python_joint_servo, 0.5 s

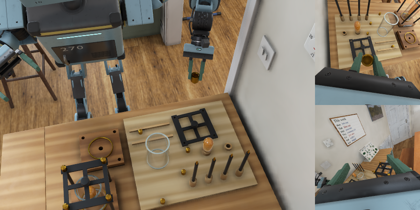R joints 91 36 -18 127 -120 71 37, 515 -144 449, 75 66 -7, 63 -75 -20, 110. L joints 65 127 -41 136 -66 32 -1, 385 419 214, 60 -21 -77, -32 -95 1, 30. Torso joints 398. Base. Camera 1162 147 1134, -59 9 -81, 17 99 -1
right.servo_j([1.585, 0.633, -0.311, 2.223, -2.099, 1.234, 0.639])
right.gripper.move(0.110)
left.servo_j([1.128, 2.220, -0.717, 2.372, -1.157, 0.554, -0.023])
left.gripper.move(0.030)
torso.move(0.398)
base.move(0.000, 0.000, 0.000)

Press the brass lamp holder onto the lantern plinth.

right.servo_j([1.586, 0.633, -0.311, 2.224, -2.100, 1.236, 0.641])
left.servo_j([1.044, 1.962, -0.733, 2.417, -1.321, 0.474, -0.154])
left.gripper.move(0.000)
